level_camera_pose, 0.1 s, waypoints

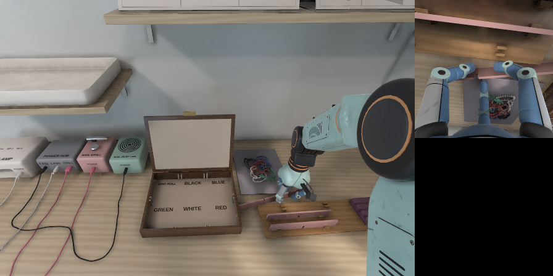R 278 599 412, 1 100 0, -94 1 34, 42, tips 0 -28 147, 25 15 147, -25 15 146. Base. Head -8 39. Camera 1407, 0 64 77, 100 0 0
R570650353501600500406501534042t500500500i500500500m500500500 B500500500 E500500

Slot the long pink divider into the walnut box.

R564650352501600500404501528042m499501500 B501500500 E500499
